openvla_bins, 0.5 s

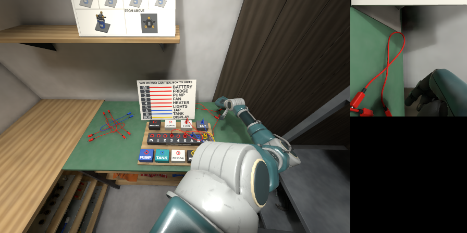R 348 -66 881, 43 25 87, -66 -57 49, 13, tips 15 27 124, 15 67 126, 7 44 75, -10 41 66, -22 39 60. Base. Head -54 49. Camera 1521, 0 -65 -76

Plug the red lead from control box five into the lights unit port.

134 150 147 159 110 67 34 128 128 128 128 128 128 128 128 128 128 128 128 128 128 128 128 128 128 128 128
